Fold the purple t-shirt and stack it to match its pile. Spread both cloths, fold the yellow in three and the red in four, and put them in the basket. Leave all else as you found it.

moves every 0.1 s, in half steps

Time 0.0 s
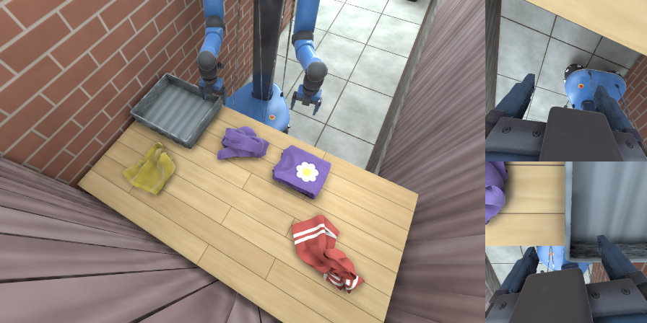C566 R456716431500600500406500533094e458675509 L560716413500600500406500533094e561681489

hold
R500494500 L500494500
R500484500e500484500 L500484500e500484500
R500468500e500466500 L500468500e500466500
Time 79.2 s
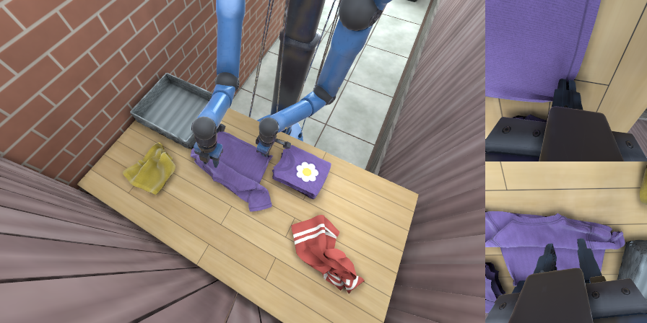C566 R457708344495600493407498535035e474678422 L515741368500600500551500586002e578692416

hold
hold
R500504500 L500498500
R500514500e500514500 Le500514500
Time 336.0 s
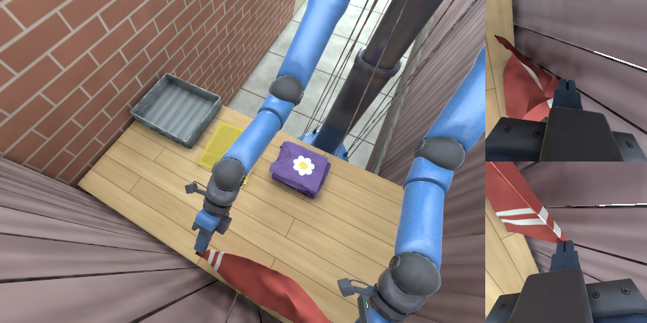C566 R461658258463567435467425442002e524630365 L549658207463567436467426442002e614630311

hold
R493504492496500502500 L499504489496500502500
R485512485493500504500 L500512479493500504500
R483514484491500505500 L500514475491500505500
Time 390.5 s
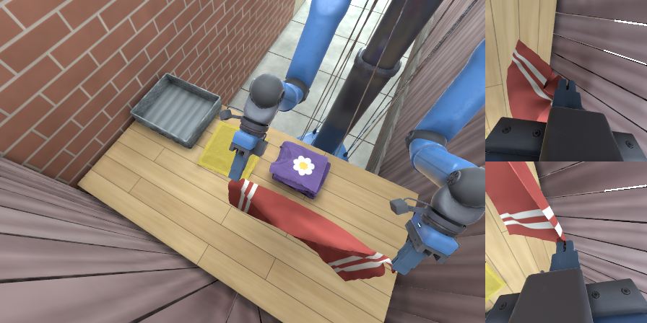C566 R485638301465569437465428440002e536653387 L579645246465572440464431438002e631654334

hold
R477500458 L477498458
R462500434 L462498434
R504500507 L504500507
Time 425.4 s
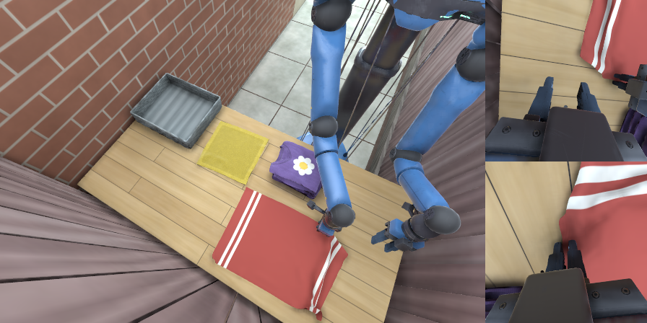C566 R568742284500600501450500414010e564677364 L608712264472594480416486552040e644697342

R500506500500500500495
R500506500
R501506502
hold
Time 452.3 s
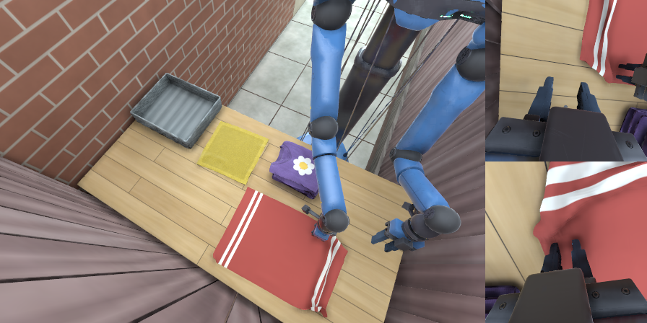C566 R563742281500600500450501414020e562672359 L608712264472594480416486552040e644697342

R500504500498500501490
R500506500498500501490
R500506500500500500490
R500506500500500500491
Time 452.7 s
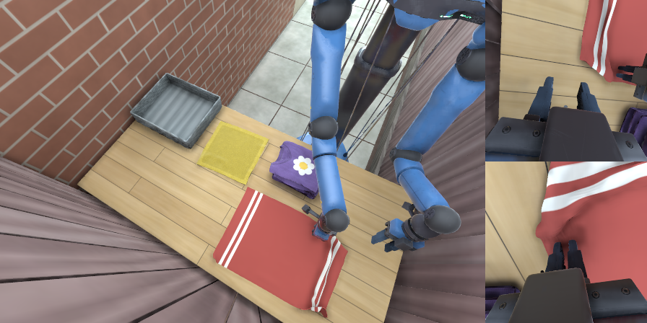C566 R564742281500600500450500414010e562672360 L608712264472594480416486552040e644697342

R500506500500500500495
R500506500500500500495
R500506500500500500495
hold
hold
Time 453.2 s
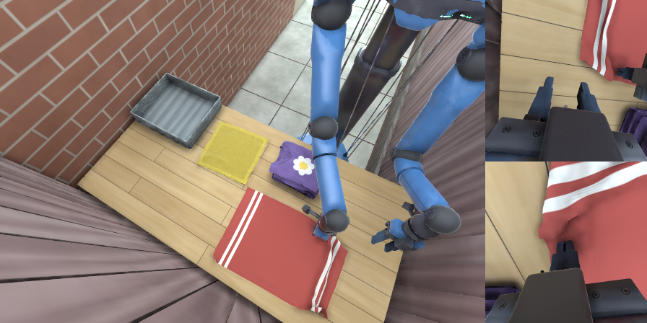C566 R564742281500600500450500414001e562672359 L608712264472594480416486552040e644697342

R498506501
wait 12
R498508501
hold
R498506501
hold
hold
hold
hold
hold
hold
hold
hold
hold
R498508501
hold
R498506501
hold
hold
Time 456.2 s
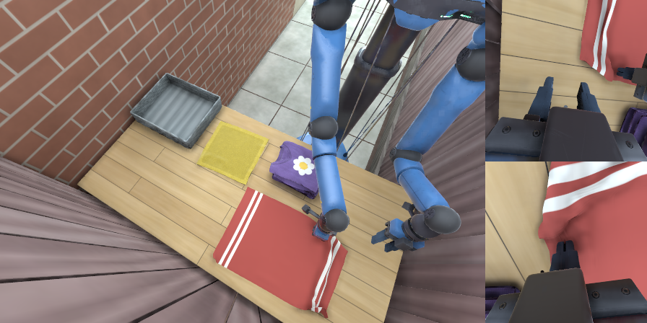C566 R564742281500600500450500414001e562672360 L608712264472594480416486552040e644697342

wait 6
R498508501
hold
R498506501
hold
hold
hold
hold
R503492501500510500508 L511500499
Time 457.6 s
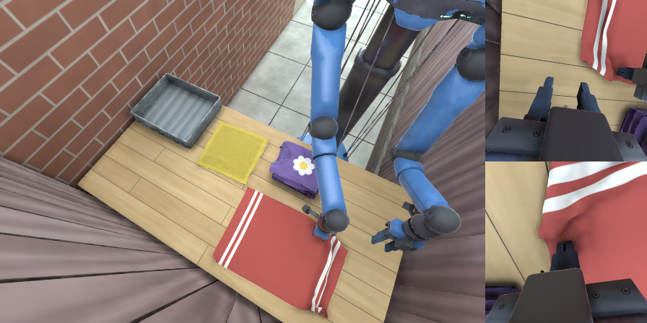C566 R564742281500600500450500414001e562672360 L608712264472594480416486552040e644697342

R505478502498520501500 L521500498
R507468501498522501500 L526500497
R508468502500524500539 L523498501
R507480501500528500500 L514498501
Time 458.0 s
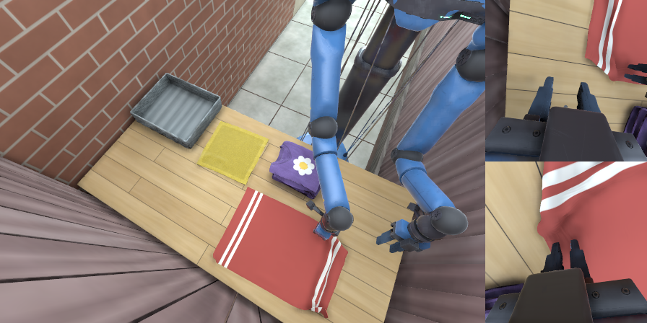C566 R565737281500600499438500421016e563674361 L612712263472594480416486552040e646697342

R507494501500532500500
R507500501500534500500 L500500500
R507500501500534500500
R507500501500534500500
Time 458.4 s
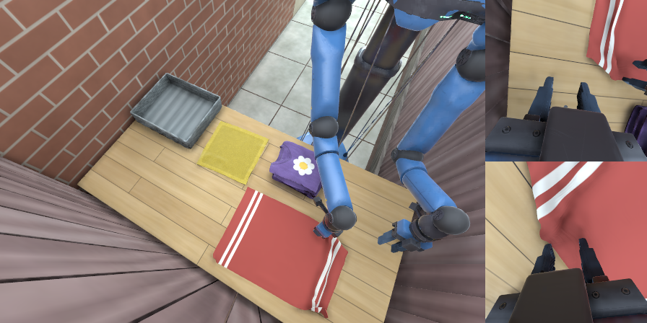C566 R567736281500600500419500441040e564674361 L614712264472594480416486552040e646697342

R509498500500534500500
R509498500500534500500
R508500502500534500500
R506500503500534500500
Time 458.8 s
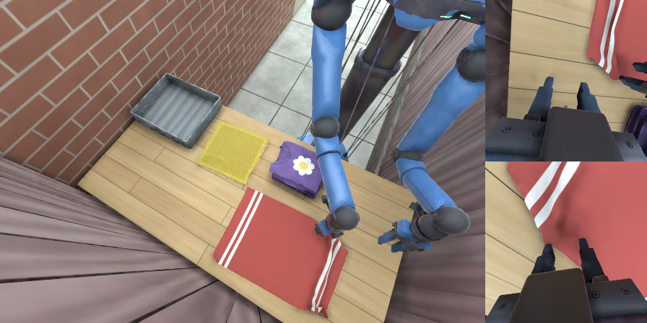C566 R568735281500600500406500465040e564674361 L614712264472594480416486552040e646697342

R507500501500534500500 L500500500
R507500501500534500500
R507500501500534500500
R507500501500534500500
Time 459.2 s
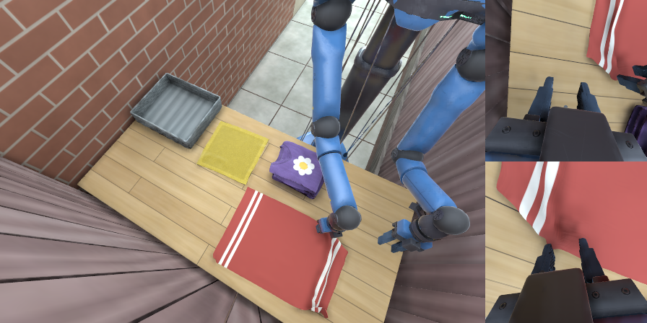C566 R570736281500600500400500490040e565674361 L614712264472594480416486552040e646697342

R509498500500534500500
R508498502500534500500
R508500502500534500500
R507500501500534500500
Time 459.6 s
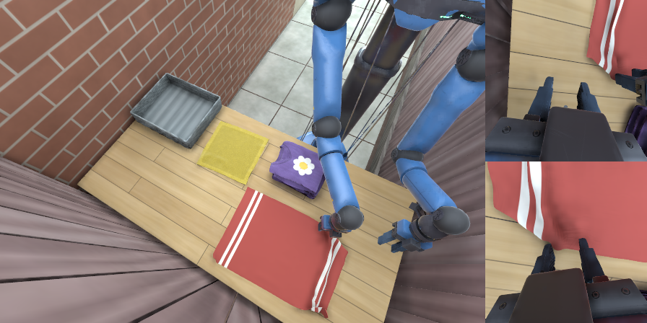C566 R572736281499600500401499517040e566674361 L614712264472594480416486552040e646697342

R507500501500530500500
R504500500500518500500
hold
R500498500
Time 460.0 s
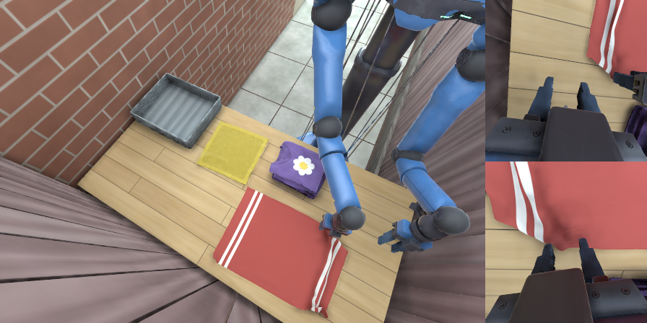C566 R573736281499600500405499531040e566673361 L614712264472594480416486552040e646697342

R498498501500500500500
R501502502500500500507
R503510501
R505520502
R505524502
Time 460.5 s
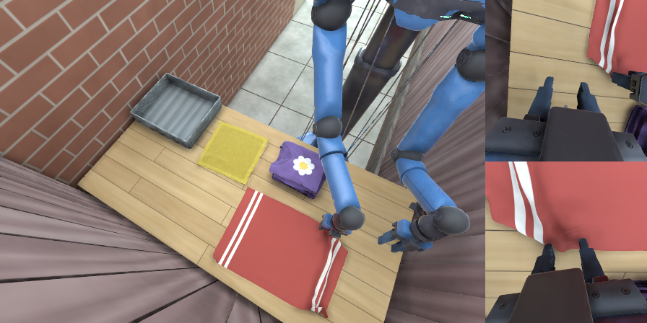C566 R573737281499600500405499531040e567673361 L614712264472594480416486552040e646697342

R505522502
R503512501
hold
R500500500
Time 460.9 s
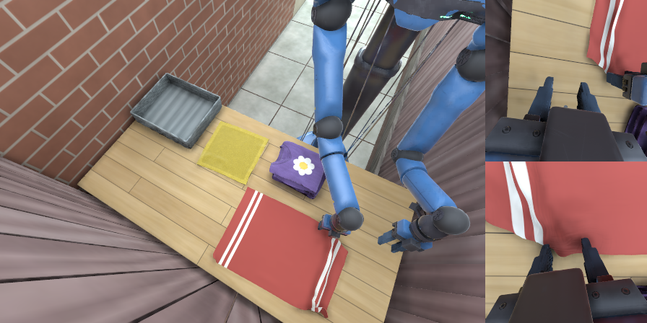C566 R574741281499600500405499531047e567673361 L614712264472594480416486552040e646697342

hold
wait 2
R500502500
R500504500
R501502502500500500478
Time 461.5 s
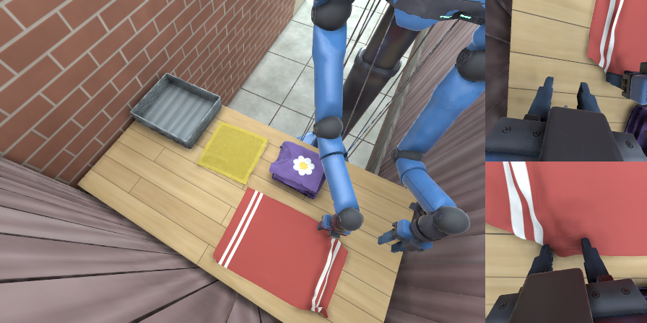C566 R574741281499600500405499531047e567673360 L614712264472594480416486552040e646697342

R501502502
hold
R500502500
R498504501
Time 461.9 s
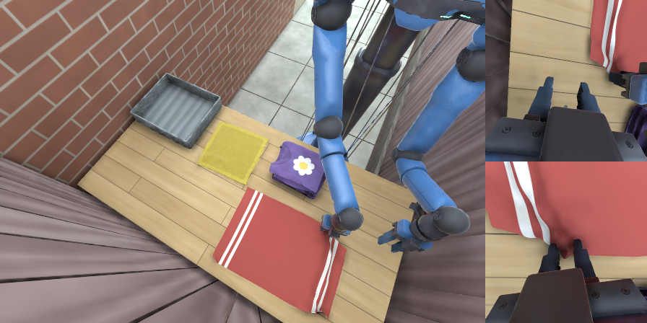C566 R574742281500600500405500531025e567673360 L614712264472594480416486552040e646697342

R498504501
R498504501500500500490
R498506501500500500490
R499506503502500499492
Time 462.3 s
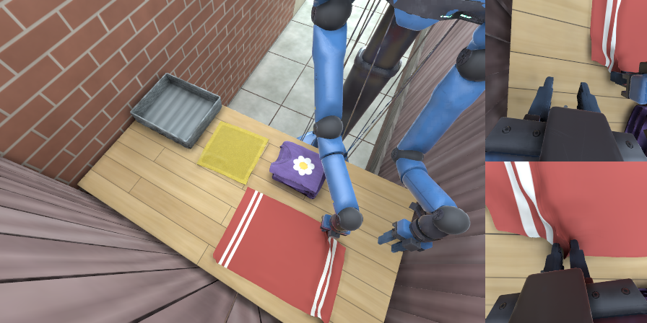C566 R574742281500600500405500531015e567673361 L614712264472594480416486552040e646697342

R499506503502502499492
R498506501501502502492
R498504501501500502500
R499506503
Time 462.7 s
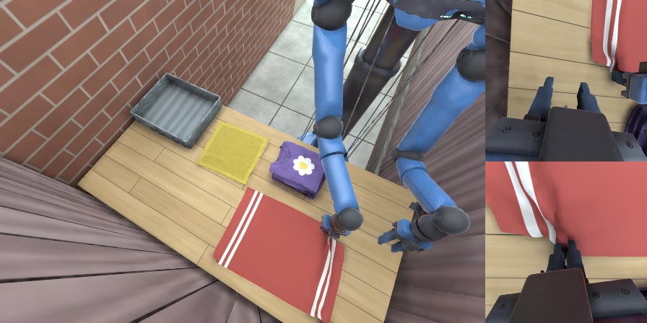C566 R574742281500600500405500531008e567673360 L614712264472594480416486552040e646697342

hold
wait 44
R498490501
R496480500502500499500
R496472497
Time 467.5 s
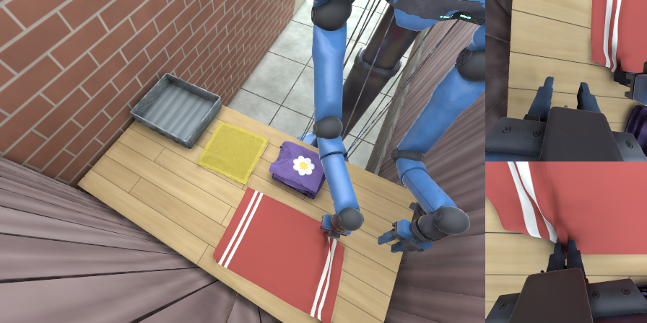C566 R573739281500600500405500531008e567673361 L614712264472594480416486552040e646697342

R496468497
R492460493499500498500
R485452490497500495500
R482448487496500493500
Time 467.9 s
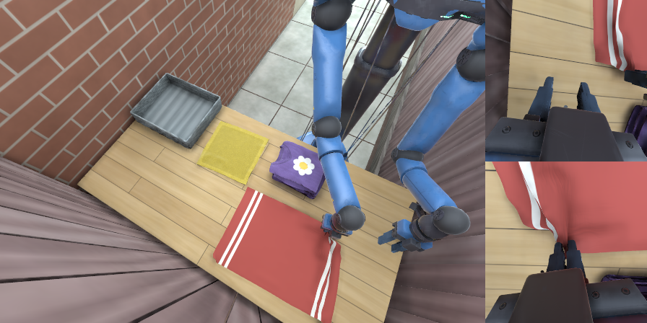C566 R571730279503600499405503531008e565673360 L614712264472594480416486552040e646697342

R479450486496500493500
R474448482493500492500
R467448477489500492500
R466448475485500490500
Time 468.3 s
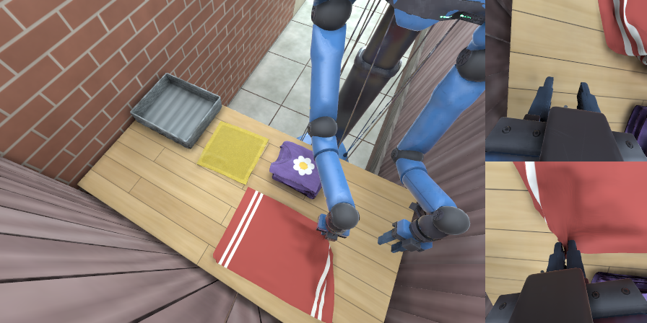C566 R565718275509599492405511531008e561672359 L614712264472594480416486552040e646697342

R467454477487500489500
R481472485
hold
R500500500
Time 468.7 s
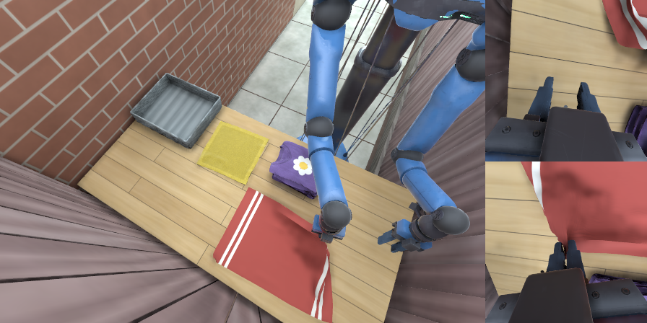C566 R561713272513598488406516530008e558671358 L614712264473594480416486552040e646697342

hold
hold
hold
hold
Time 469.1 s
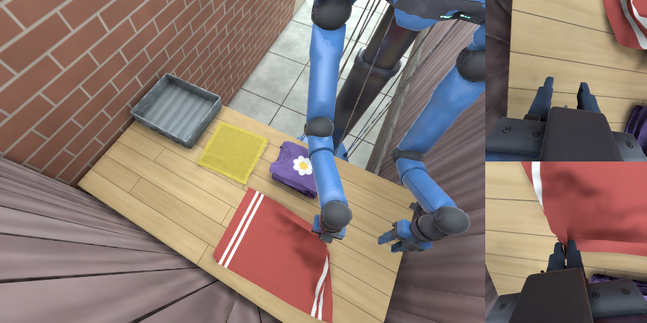C566 R561713272512598488406516530008e558671358 L614712264472594480416486552040e646697342

hold
hold
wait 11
R513500507497504490500
R525500514494508480500
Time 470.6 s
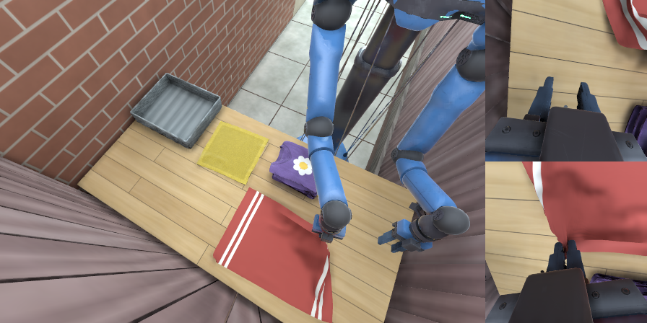C566 R562713273515598487407519531008e558672359 L614712264472594480416486552040e646697342

R527502517494508476500
R528500514496508475500
R528500514496508475500
R528500514494506476500
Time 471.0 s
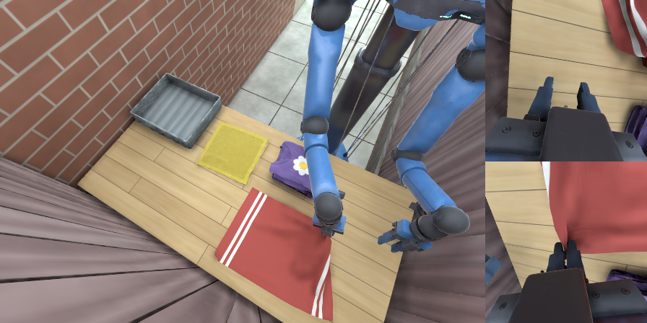C566 R569714276532593481414536536008e556677365 L614712264472594480416486552040e646697342

R525502514495506478500
R522504511498508479500
R522506511499508478500
R521504509499506478500
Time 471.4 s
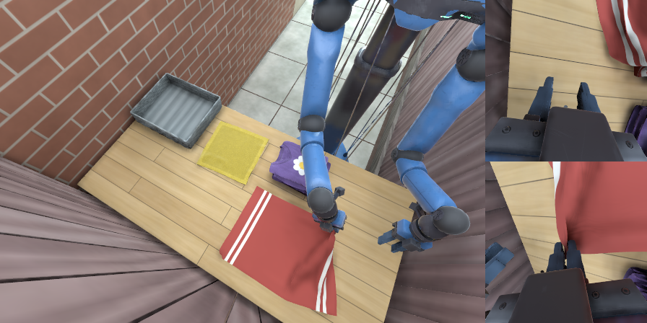C566 R574715279545586477423551539008e555682370 L614712264472594480416486552040e646697342

R519504510498506479500
R519502510498506480500
R511502508500504487500
hold
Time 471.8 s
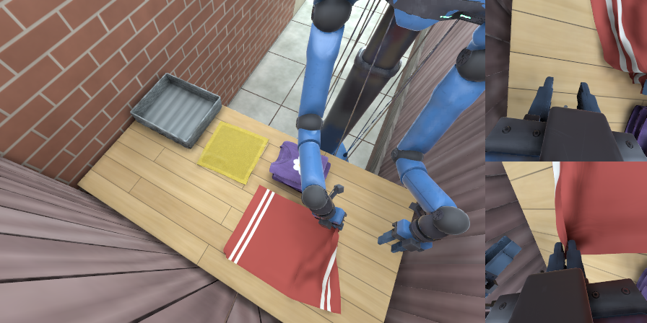C566 R577715280556579474433561541008e554685374 L614712264472594480416486552040e646697342

hold
hold
hold
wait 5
L487508518486506503500
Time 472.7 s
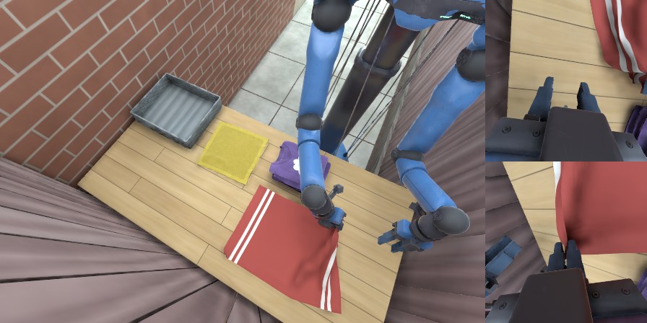C566 R577715280556579474433562541008e554685374 L613712264472594479416487552040e646697342

L475516534474512507500
R501498502 L470518541468514508500
L470518541468514508500
L470518541469514510500
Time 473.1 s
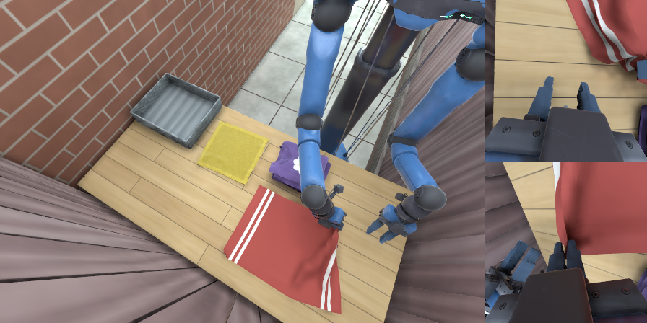C566 R577715281556579474433562541008e554685374 L607717273464585462423495563040e650702361

L468518538469514510500
L463518533473508512500
L456520533479502516500
L454520532480500518500
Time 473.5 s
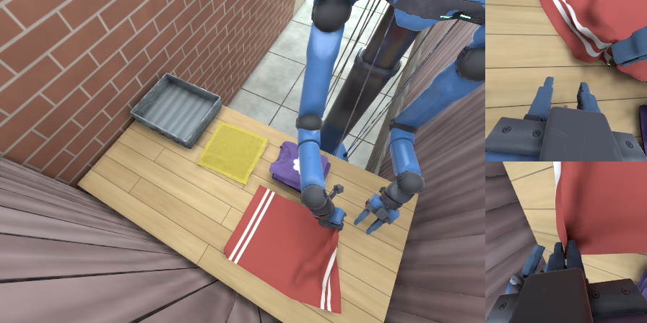C566 R578715280556579474433562541008e554685374 L598721280454572448426500567040e656702379

L452520533480500518500
L454520532481500519500
L457518530482502517500
L474510519490502510500
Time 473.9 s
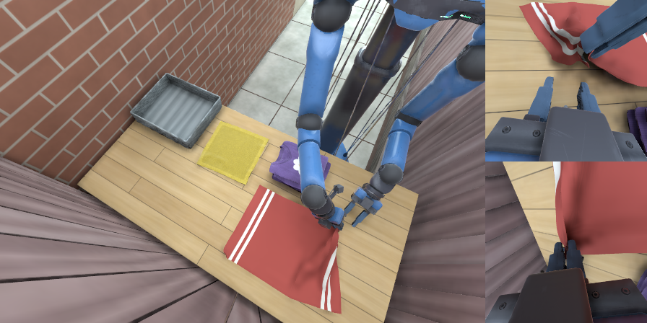C566 R577715280556579474433562541008e554685374 L589725286446559440426500567040e664701388

L492502507496500505500
hold
hold
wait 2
L499500498
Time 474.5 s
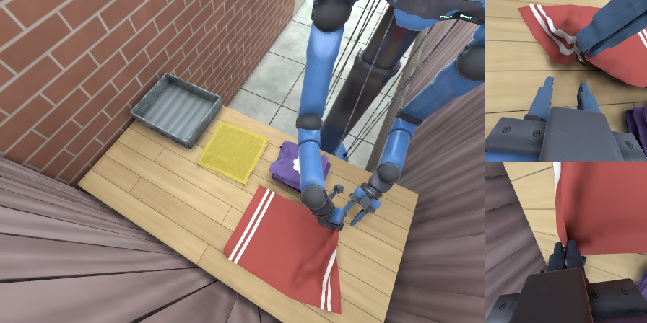C566 R577715280556579474433562541008e554685374 L588725287445557439426500567040e665700389

hold
hold
hold
L478510501504490498510
L457522500504480498500
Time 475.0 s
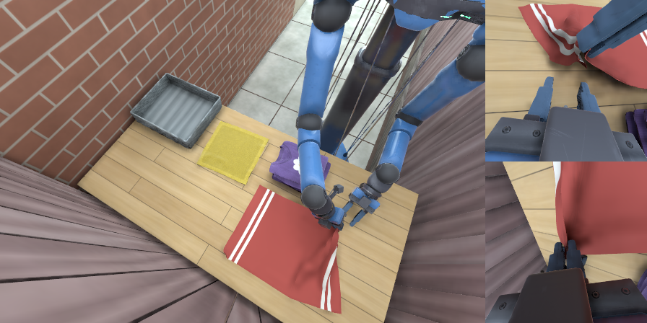C566 R578715281556579474433562541008e554685374 L586726287447558438424500565040e665701387

R500500500 L448526501503478496500
L450524500503480496500
L462514489502486499500
L475506479503492501500
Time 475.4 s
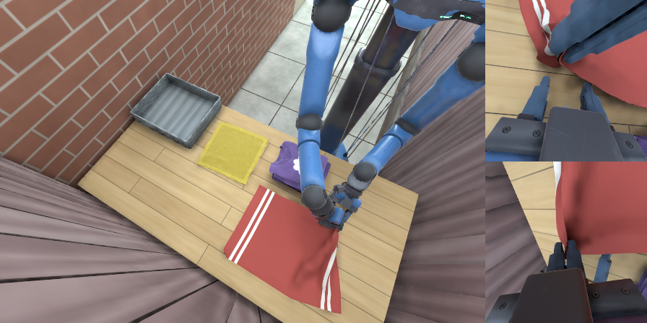C566 R577715280556579474433562541008e554685374 L577731287457560433416501554050e661702379

L482504475500496500500
L482504475500498500500
L482504475500498500500
L483504477500496500500
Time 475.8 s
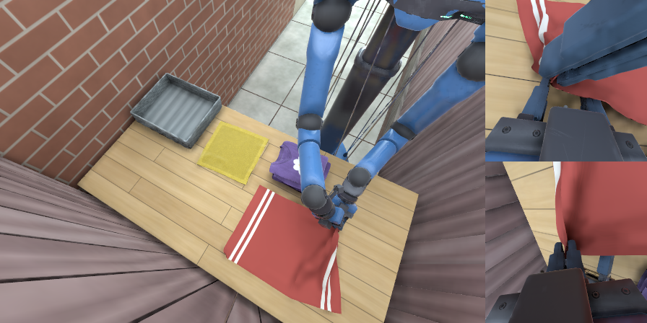C566 R578715280556579474433562541008e554685374 L572732281459560431414500551050e656702374

L488500486
hold
hold
hold
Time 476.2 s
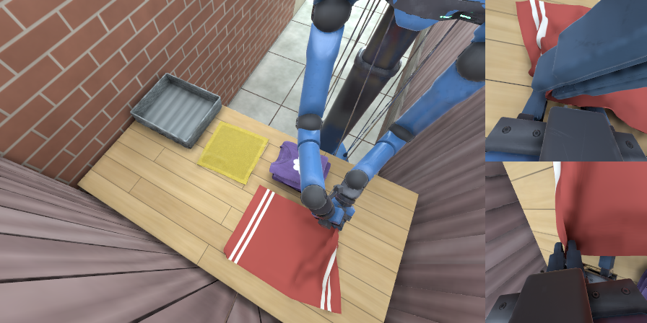C566 R577715280556579474433562541008e554685374 L570733279460560431414500550050e654703372

hold
L500500500
hold
L500500500500500500490
L500500500500500500490
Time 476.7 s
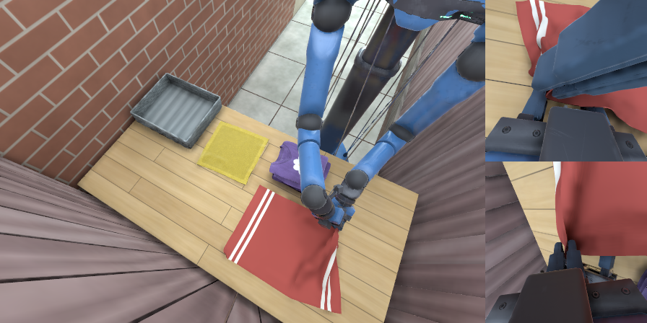C566 R577715280556579474433562541008e554685374 L570733279460560431414500550048e654703372

L500500500500500500490
L500500500500500500490
L500498500500500500490
L500498500500500500490
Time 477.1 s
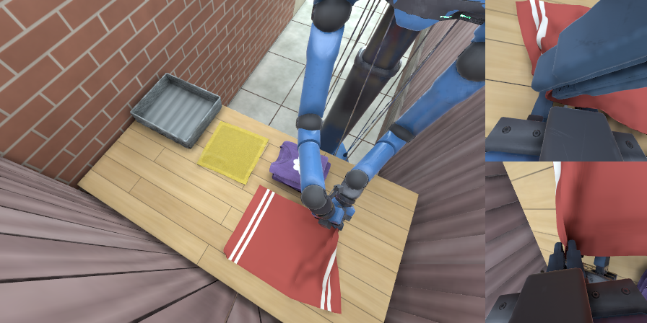C566 R578715280556579474433562541008e554685374 L570733279460560431414500550034e654703372

L501500502500500500490
L501500502500500500490
L500500500500500500490
L500498500500500500490
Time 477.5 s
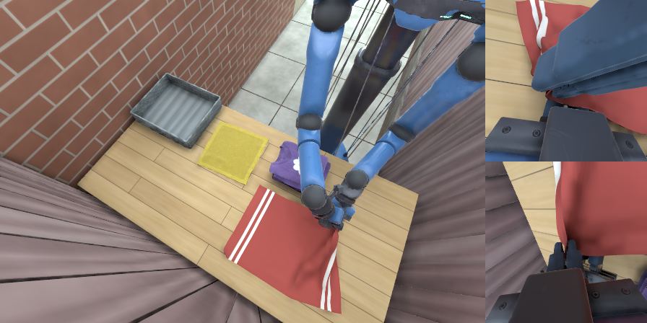C566 R578715280556579474433562541008e554685374 L570733279460560431414500550014e654703372

L500498500500500500493
L500500500500500500495
hold
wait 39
R498498501500500500520
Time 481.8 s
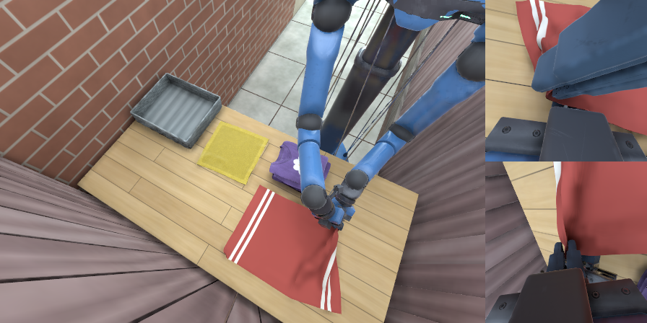C566 R578715280556579474433562541008e554685374 L570733279460560431414500550002e654703372

R495498503
R493498504
R495498503
hold
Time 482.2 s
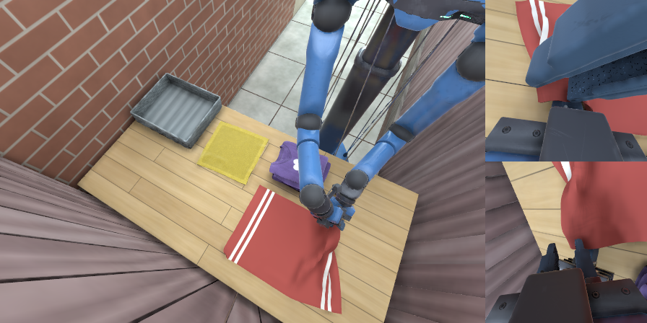C566 R576715281556579474433562541028e554685374 L570733279460560431414500550002e654703372

R498498501
hold
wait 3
R490488503499498510512 L515496499496508488500
R480476506496498522500 L531492495490516478500
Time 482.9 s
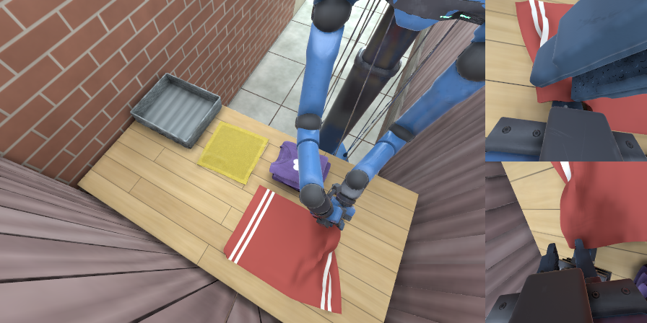C566 R575714281554580474431560541028e554685374 L572732278460561431415504552002e654703373

R478472505496498527500 L536490492489516476500
R479472507497496524500 L536492492491516475500
R476472506497496524500 L535492493490516473500
R473474505495496525500 L533492494488516474500
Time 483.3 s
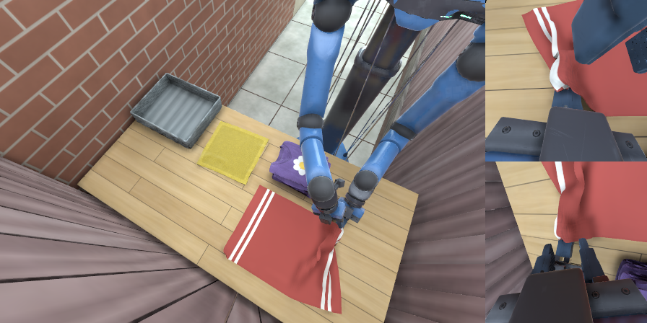C566 R570708283538588473420546538040e555685373 L579731277463563431425524562002e656702375

R471482504494488523500 L528496494490516478500
R469492505495480521500 L525500496494516480500
R466496505497478520500 L521502498497514481500
R466496505495478521500 L521504498495514482500
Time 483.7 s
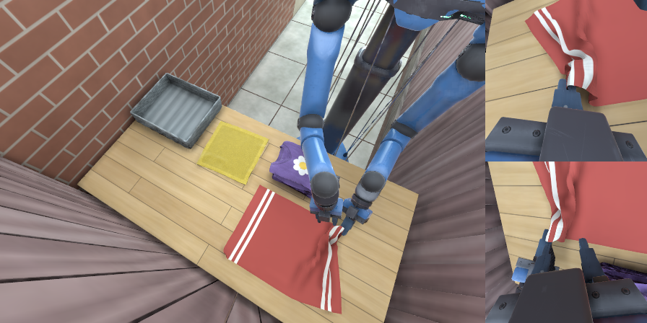C566 R563705284526593473409533525040e555684372 L585730276465564432438538568002e657702376

R466496505495476521500 L522504495495514482500
R466496505495476521500 L523504497495514482500
R466496505495478521500 L521502498495514482500
R466496505495478521500 L521502498497514481500
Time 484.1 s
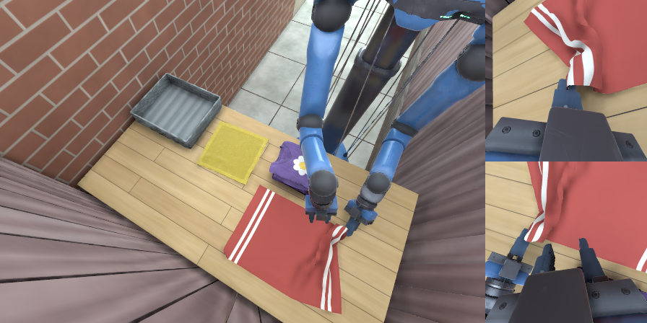C566 R556705285516595473402519507040e555684372 L590731275466566433451548573002e658702377

R466496505495476521500 L520502496497514481500
R466496505495476521500 L522504495495514482500
R466496505495478521500 L521504498495514482500
R466494505495478521500 L521502498495514482500
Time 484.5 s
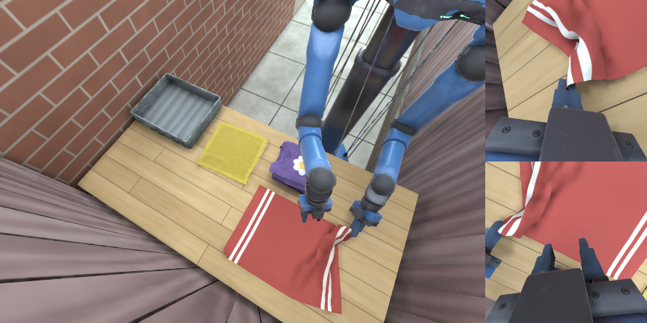C566 R548704286506596472401503489040e554684373 L595732274468569435467557576002e658702378

R466496505497474520500 L520504496496514484500
R466500505502472520500 L520506496497514486500
R465500503502472520500 L520508498498512488500
R465500503502472520500 L520506498500512487500
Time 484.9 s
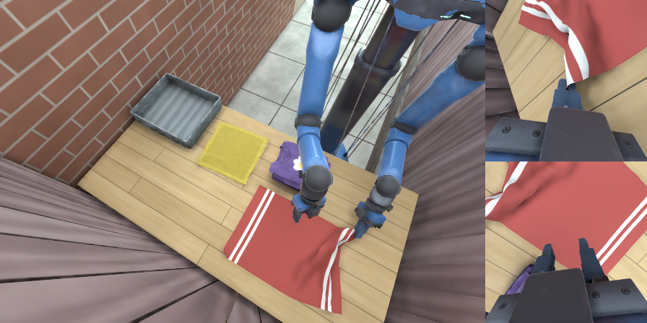C566 R542703287498596472405490471040e553684373 L599733273469570436480561577002e658702379

R466500505502472520500 L519506497500512487500
R466500505502472520500 L519506497498514488500
R466500505502472521500 L520506498498514488500
R466500505504472520500 L520506498498512488500
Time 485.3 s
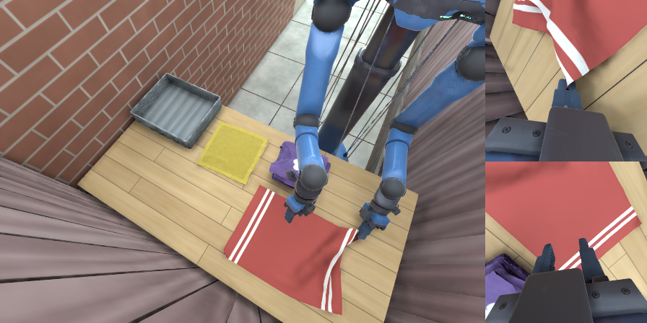C566 R533704288489595472418475449040e552685374 L603735272470573438496563577002e657702379

R466498505503472519500 L519506497497512486500
R468498504501474518500 L517506498498512488500
R480500502499484512500 L511504499499508494500
R494500501500494504500 L504500500501502497500
